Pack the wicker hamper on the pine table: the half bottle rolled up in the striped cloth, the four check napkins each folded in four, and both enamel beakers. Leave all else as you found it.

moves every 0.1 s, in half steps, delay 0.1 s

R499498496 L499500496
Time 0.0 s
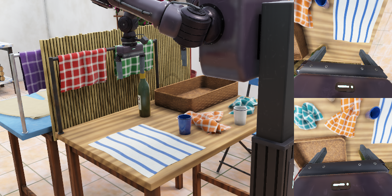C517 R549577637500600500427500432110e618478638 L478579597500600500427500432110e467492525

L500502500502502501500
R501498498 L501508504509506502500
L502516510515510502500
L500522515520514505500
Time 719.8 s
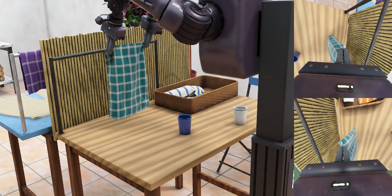C517 R494554642468592521563537432002e589470627 L455554606471593524437463569002e469479516

hold
hold
R500502500504500499500 L498502499499498502500
R499504502503502497500 L496506499497496505500
R499508502505504495500 L494508500496496507500
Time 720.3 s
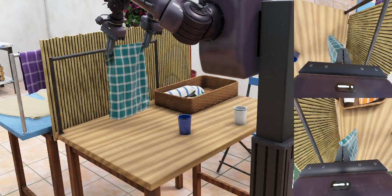C517 R493555642469592523563538432002e588470627 L454555606470593523437463568002e469479517

R497510505507504494500 L492510500494496508500
R497512505509504494500 L492512500492494508500
R497512505507504494500 L492512500492494510500
R498510507507504494500 L492510500492494510500
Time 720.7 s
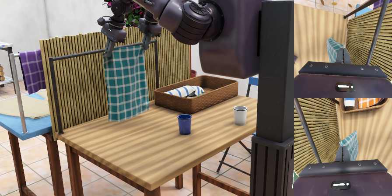C517 R493558643474593528563538432002e583470625 L453557607464592517437463568002e471479522

R499510504507504494500 L494510500492496508500
R499508502507504494500e476512496 L493510498493496506500e515496527
R499506502505502495500e482516503 L495506497497496505500e515492519
hold
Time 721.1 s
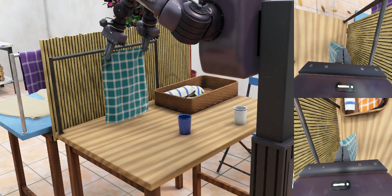C517 R492560645479592532563538432002e578472623 L451560607458590510437463568002e475478528

hold
hold
hold
hold
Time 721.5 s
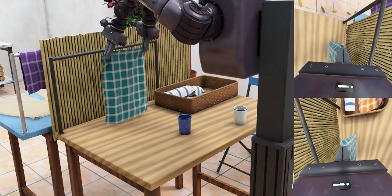C517 R492560645479592533563538432002e578473623 L451560607457590510437462568002e476477529

L499500496
hold
R501502498 L501504496
R503510495 L500510494
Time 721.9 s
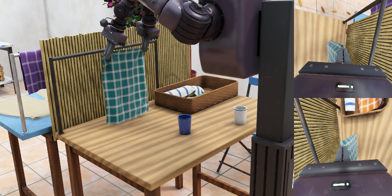C517 R492560645480592533563538432002e577473623 L451560607457590510437462568002e476477529

R504520493 L500520494
R506528492 L504530491
R510534489 L507534486
R514534484 L512534482500502498500
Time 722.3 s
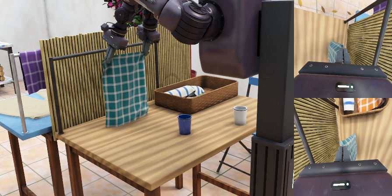C517 R493565644480592533563538432002e577474625 L452565606457590510437462568002e474479530

R517532479 L515534478
R519530477498500499500 L518532475
R521530476 L520530474498500499500e496506501
R523530476497502497500 L522532474495500497500
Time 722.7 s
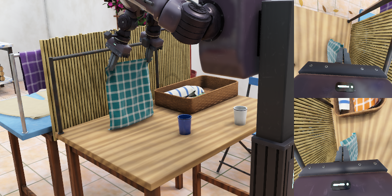C517 R496573640480593532563537432002e577477627 L455573602458590510437463568002e472482528

R523530476497502497500 L522530474495500495500
R523530476495500497500 L522530472
R524530473495500495500e497508505 L522530472497500495500
R524530473495500495500e494506501 L522530474495500495500
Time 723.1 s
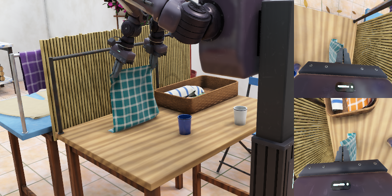C517 R501580635482594529564533430002e577479629 L460580597460591507436467570002e471483528

R525530475497500495500 L522530472495500495500
R523530476497500495500 L522530472497498495500
R523530476495500495500 L522530474497498495500
R525530475495500495500 L522530474495500495500
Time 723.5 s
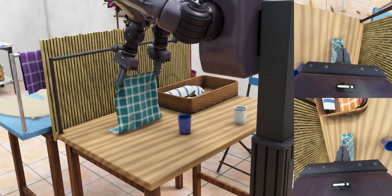C517 R506586630486596526565528430002e576480629 L465586592464593504435472570002e469486528

R525530475495500497500 L522530474495500495500
R522530474495500497500 L522530472495500495500
R522530474495500495500 L522532472495500495500e497512505
R523530476495500495500 L520532472497500495500e497512503
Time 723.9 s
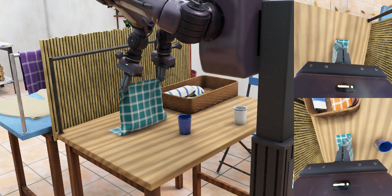C517 R511593625489597522566524429002e576484631 L470593587467594500434477571002e468489529

R525530475495500495500 L522532474497500495500
R525530475495500495500 L522530474494500493500
R523530476495500495500 L522530474494500493500
R523532476495500495500e490514501 L522532474497500495500
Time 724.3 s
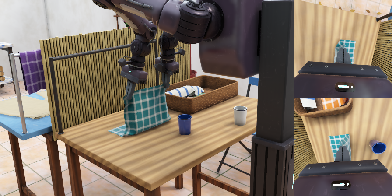C517 R515600620492598518567518428002e575487632 L474600582471596497433482572002e467492530

R525530475495500495500 L522532472497500495500
R524530473495500495500 L520530472495500495500
R523530476495500495500 L522530474495500495500
R523530478495500495500 L522530474497502495500
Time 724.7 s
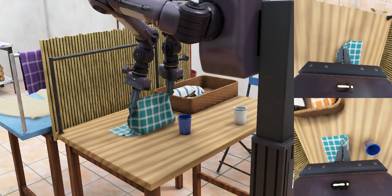C517 R520607614495599514567513427002e573491633 L479607577474596493432487573002e466496531

R521528478495500497500 L519528477497502495500
R516520483497500497500 L514520482497500495500
R510512489 L509512487
R505504495
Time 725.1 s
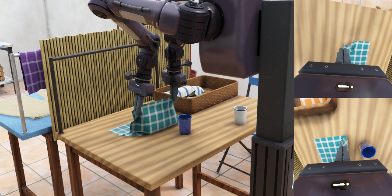C517 R524613611498599511567509427002e572495634 L483613573478597491432491573002e465500531

hold
hold
hold
hold
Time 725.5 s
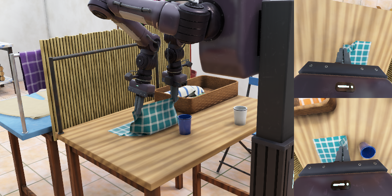C517 R524613610498599511568509427002e572495634 L483613573478597491432491573002e465500531

hold
R503496497500500502500 L502496493500498502500
R507492494503502503500 L504492491503496503500
R510486491505504505500 L507486488507494504500e503486495
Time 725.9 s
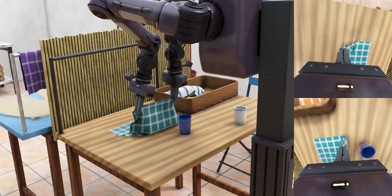C517 R524613610497599511567510427002e572495634 L483613572477597491432490572002e465500531

R511482487506504507500 L511482485510492506500e502486493
R513480486506504507500 L511480485508490508500
R515480488508504506500 L511480485508490508500
R513482488508504506500 L512480484510490508500
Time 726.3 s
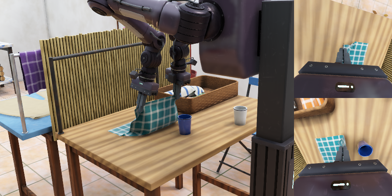C517 R526609608492599515564517425002e574493634 L485609570472596496428482567002e466497530

R513482486506504509500 L512482482510488508500
R515482486506506509500 L512484482510488508500
R517484485508506506500e496486491 L512484482510490508500
R517488485508506506500e493484489 L511486481510490508500
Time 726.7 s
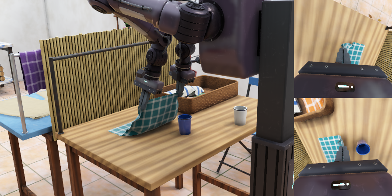C517 R529605605487597521560524424002e574490634 L488605567467594501424473559002e466496529

R516490483506506509500 L511490481510490508500
R516490483506506509500 L512490482510490508500
R515492486506506507500 L514492482510490506500
R514494490505504505500 L511494485509492504500e509494510
